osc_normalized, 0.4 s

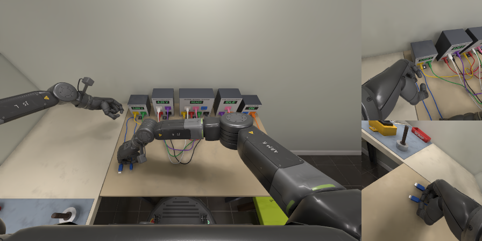R 296 230 796, -14 2 -99, -13 99 4, 0, tips 18 37 106, 19 52 108, 7 44 71, -10 40 63, -21 40 57. L 482 287 912, -29 -61 -74, -94 3 34, 8, tips 18 -30 107, 18 -64 108, 7 -43 74, -10 -40 66, -21 -39 59. Base. Head 0 50. Camera 86 4 1385, 61 0 -79, 0 -100 0

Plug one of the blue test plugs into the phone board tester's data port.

[-0.003, -0.001, 0.131, 0.000, 0.000, 0.000, 1.00, 0.000, 0.000, 0.000, 0.000, 0.000, 0.000, 0.000, 0.000, 0.000, 0.000, 0.000, 0.000, 0.000, 0.000, 0.000, 0.000, 0.000, 0.000, 0.000, 0.000, 0.000, 0.83, 0.000, 0.000, 0.000, 0.000, 0.000, 0.000, 0.000, 0.000, 0.000, 0.000, 0.000, 0.000, 0.000, 0.000, 0.000, 0.000, 0.000, 0.000, 0.000, 0.000]
